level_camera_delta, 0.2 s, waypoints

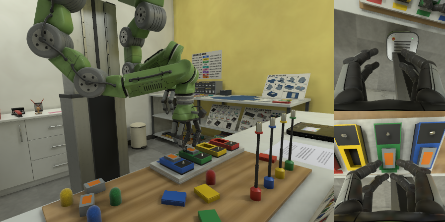R 61 236 670, 0 100 0, -76 0 -65, 31, tips 18 -24 146, 18 23 147, -18 8 145, -18 -8 145. L 33 141 856, 0 100 0, -64 0 -77, 49, tips 18 33 147, 18 -32 147, -18 -32 147, -18 32 147. Base. Camera 1057, -1 17 99, 100 3 0

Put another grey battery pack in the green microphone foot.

R500466500500500500514t500493500i500506500m500519501r500481501 L500500500500500500501t500500501i500500500m500500500r500500500 B500500500
